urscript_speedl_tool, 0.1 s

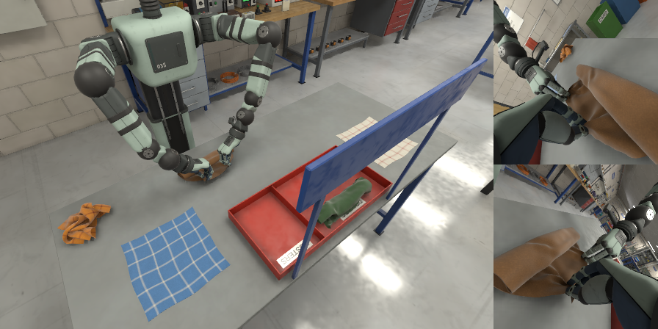R -177 733 644, 10 100 0, 73 -7 68, 0, tips 12 40 104, 18 51 105, 4 50 105, -11 46 102. L -93 732 727, -1 100 -9, 73 7 68, 0, tips 12 -32 105, 18 -42 106, 4 -42 105, -11 -38 102. Base. Camera 770, -1 72 69, 100 1 0

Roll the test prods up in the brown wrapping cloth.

speedl(in_tool([-0.038, -0.005, 0.005, -0.02, 0.05, 0.07]), a=5) # right
rq_move(253) # right
set_thumb([0.000, 0.000, 0.000]) # right
set_index([0.000, 0.000, 0.000]) # right
set_middle([0.000, 0.000, 0.000]) # right
set_ring([0.000, 0.000, 0.000]) # right
speedl(in_tool([-0.048, -0.003, 0.005, 0.02, 0.05, 0.07]), a=5) # left
rq_move(255) # left
set_thumb([0.000, 0.000, 0.000]) # left
set_index([0.000, 0.000, 0.000]) # left
set_middle([0.000, 0.000, 0.000]) # left
set_ring([0.000, 0.000, 0.000]) # left
set_base([0.000, 0.000, 0.00])
